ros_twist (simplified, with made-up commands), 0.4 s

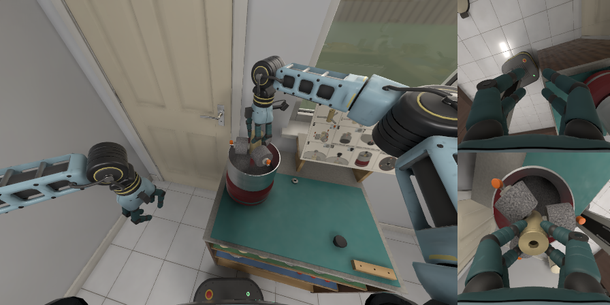R 559 -107 1174, -1 0 -100, -97 -25 1, 18, tips 20 -17 130, 19 17 130, -19 16 130, -19 -16 130. L 336 242 1080, 0 0 -100, 86 -51 0, 26, tips 18 21 131, 19 -21 131, -19 -21 131, -19 21 131. Base. Camera 137 0 1544, 68 -1 -73, -1 -100 0

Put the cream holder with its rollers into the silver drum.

right_twist: {linear: {x: 0.000, y: -0.001, z: -0.027}, angular: {x: 0.00, y: 0.00, z: 0.00}}
right_gripper: {position: 0.003}
right_thumb: {thumb_x: 0.000, thumb_y: 0.000, thumb_z: 0.000}
right_index: {index_x: 0.000, index_y: 0.000, index_z: 0.000}
right_middle: {middle_x: 0.000, middle_y: 0.000, middle_z: 0.000}
right_ring: {ring_x: 0.000, ring_y: 0.000, ring_z: 0.000}
left_twist: {linear: {x: 0.000, y: 0.000, z: 0.000}, angular: {x: 0.00, y: 0.00, z: 0.00}}
left_gripper: {position: 0.026}
left_thumb: {thumb_x: 0.000, thumb_y: 0.000, thumb_z: 0.000}
left_index: {index_x: 0.000, index_y: 0.000, index_z: 0.000}
left_middle: {middle_x: 0.000, middle_y: 0.000, middle_z: 0.000}
left_ring: {ring_x: 0.000, ring_y: 0.000, ring_z: 0.000}
cmd_vel: {linear: {x: 0.000, y: 0.000}, angular: {z: 0.000}}
